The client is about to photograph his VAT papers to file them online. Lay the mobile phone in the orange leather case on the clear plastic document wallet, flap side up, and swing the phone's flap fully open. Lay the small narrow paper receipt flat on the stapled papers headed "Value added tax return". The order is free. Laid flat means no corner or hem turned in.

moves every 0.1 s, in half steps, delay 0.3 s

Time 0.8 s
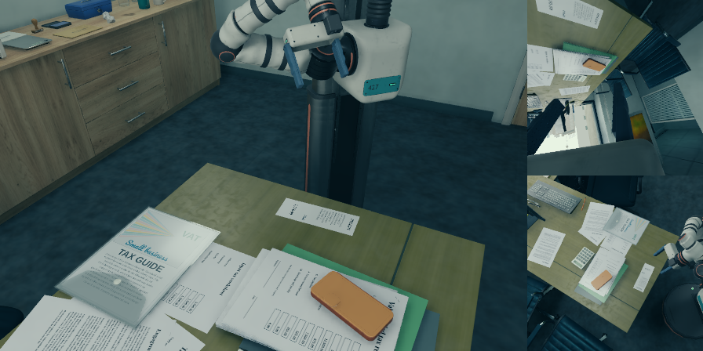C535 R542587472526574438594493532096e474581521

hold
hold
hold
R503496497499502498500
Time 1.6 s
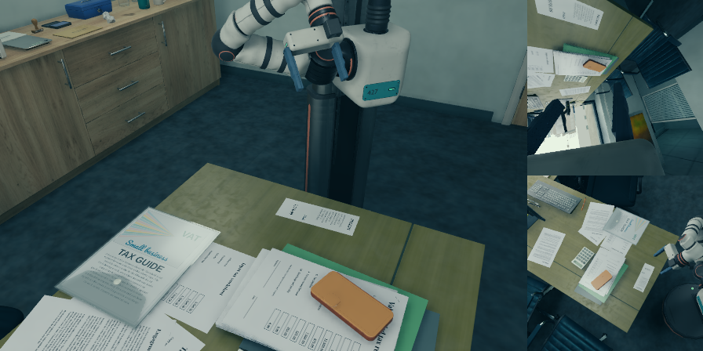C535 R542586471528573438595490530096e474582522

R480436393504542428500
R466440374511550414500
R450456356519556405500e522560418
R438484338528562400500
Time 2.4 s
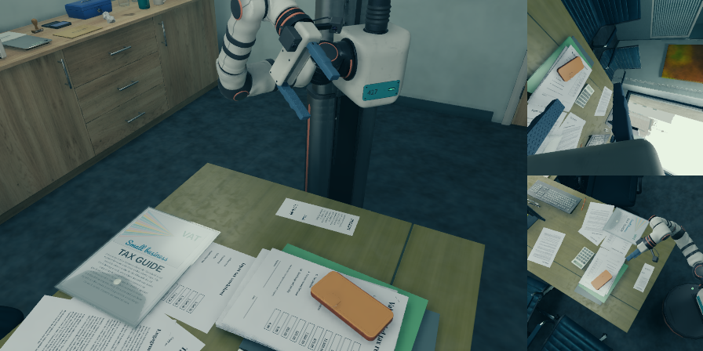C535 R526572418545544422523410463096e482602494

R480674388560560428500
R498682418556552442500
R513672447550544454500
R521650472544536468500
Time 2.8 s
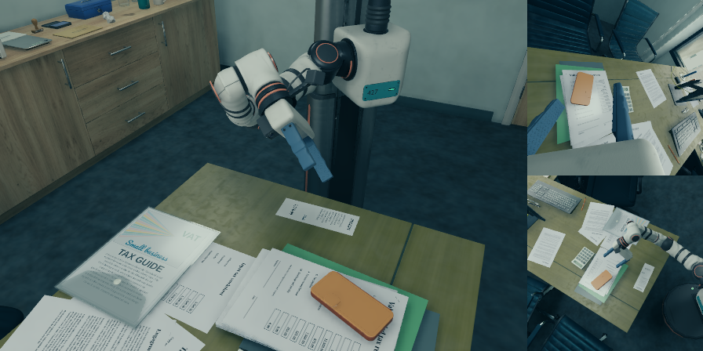C535 R516604387538552423446445436096e495615482

R521614487533526480500
R516572497521516487500
R507532502510508494500
hold
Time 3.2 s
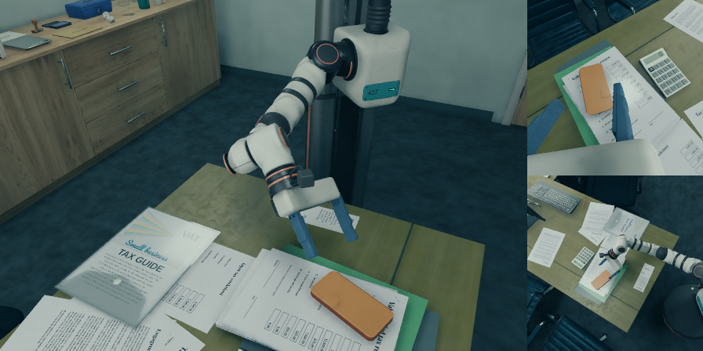C535 R521639379533567434419485444096e504622478

R501498504
hold
hold
hold
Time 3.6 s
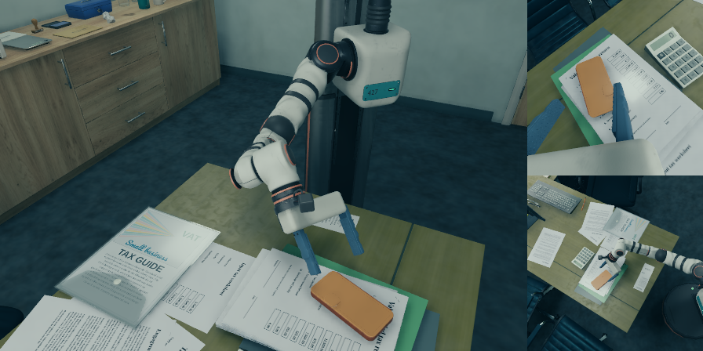C535 R521642379533568435417488445096e506623478

hold
R501496504
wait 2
R503498500499502498500
R501506492502510493500
R496514483505516488500
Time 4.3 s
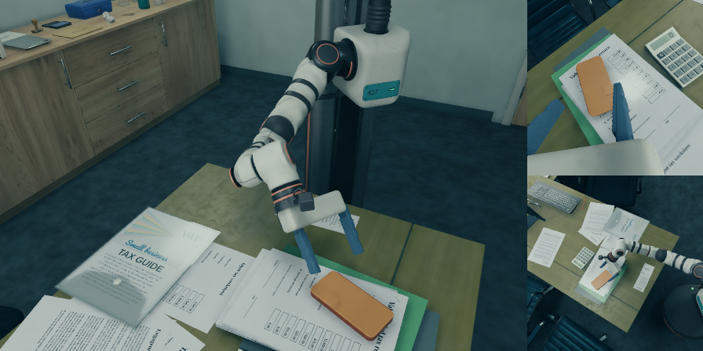C535 R521641379533568435417488446096e505623478

R495518478505520485500
R496516480505520485500
R497510490502512490500
hold
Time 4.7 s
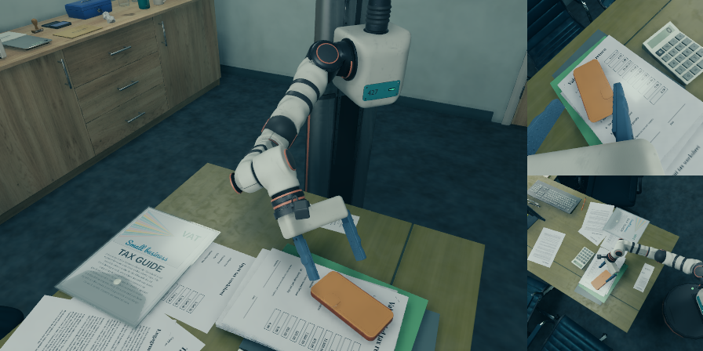C535 R520644375532568434411497455096e508623476

hold
hold
R507516505500502500500
R512534508
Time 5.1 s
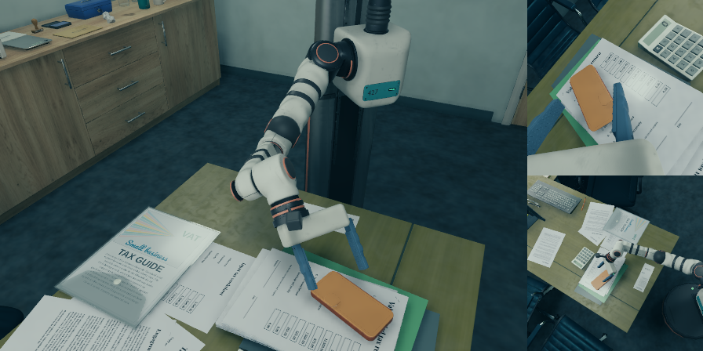C535 R519646374531567433409501459096e509622475

R515540508500502500500
R515540508500502500500
R511538507
R504532505
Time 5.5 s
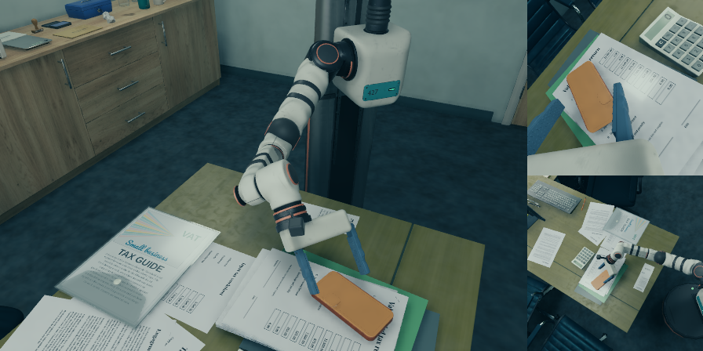C535 R521652375530567433408502461096e509626477

R505522506
R510510505
hold
hold
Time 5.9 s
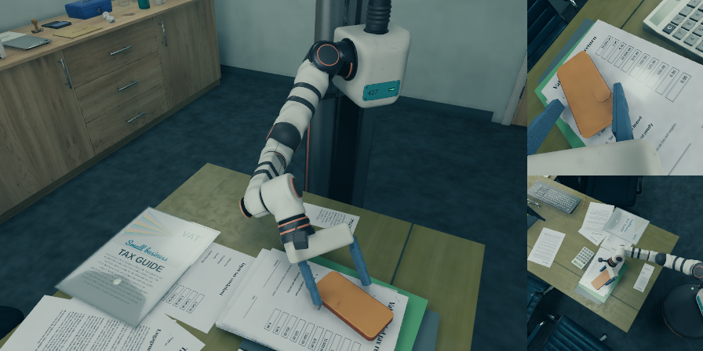C535 R523660375530567432408502461096e510629479

hold
R503498503500500500472
hold
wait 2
R500500503
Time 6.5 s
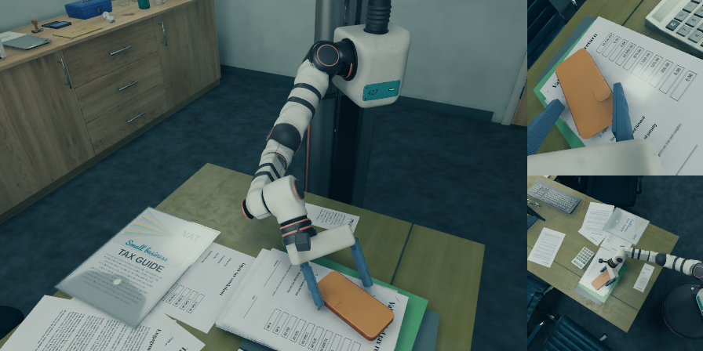C535 R523660376530567432408502461094e510630479

hold
R498500507498510501500
R494500518500524503500
R494502526501532502500
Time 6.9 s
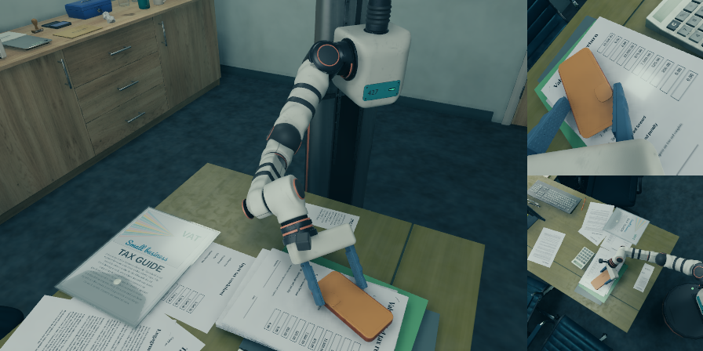C535 R524660376530567432408502461082e510630479

R495502528501536502500
R495502528501536502500
R493502529501536502500
R494500524500528500515
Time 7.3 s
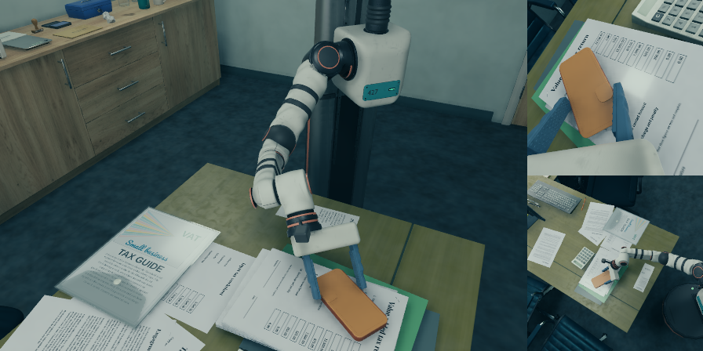C535 R522659381511567427401502486081e506634485

hold
R500500503501502502500
hold
hold
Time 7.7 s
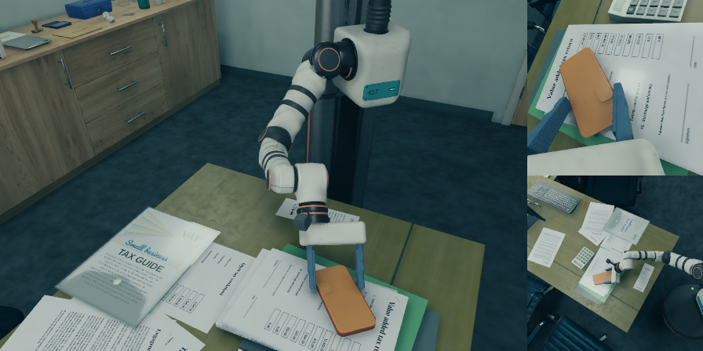C535 R521660385500567426400502502089e504637488

hold
R503498497501494502500
R504498489506482500500
R504496483508472501500
R504496483507470502500
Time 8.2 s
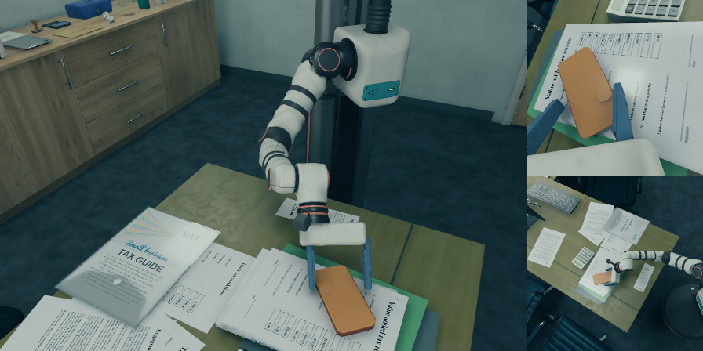C535 R521660384500568426400501501096e505636487

R504496483507470502500
R504496483508470501500
R504496489506478500500
R502496496501490502500
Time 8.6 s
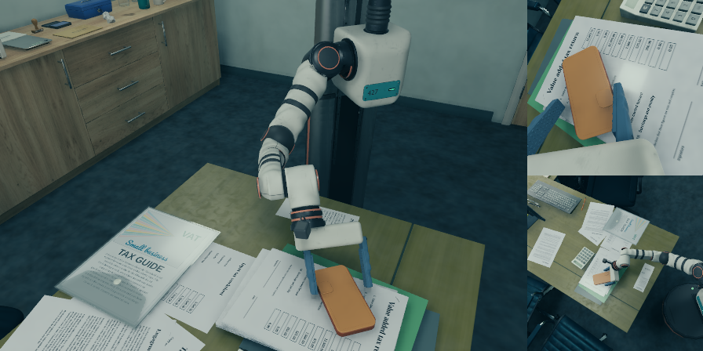C535 R522660381514572432402501481096e507632482

R501498502
R503498503500500500500
R501498502
hold
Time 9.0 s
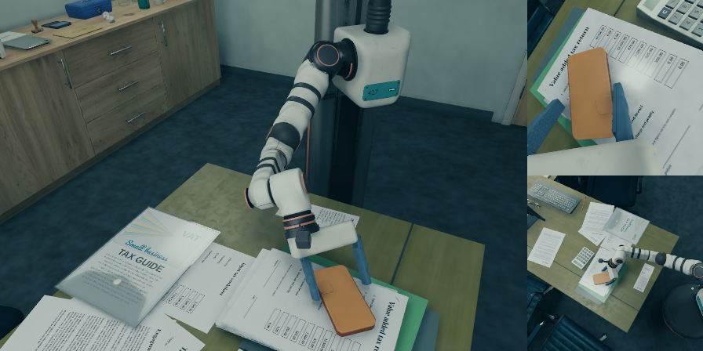C535 R522659378522574437405501468096e509629478

hold
R506502510500508500492
R510506515500516500465
R509504511
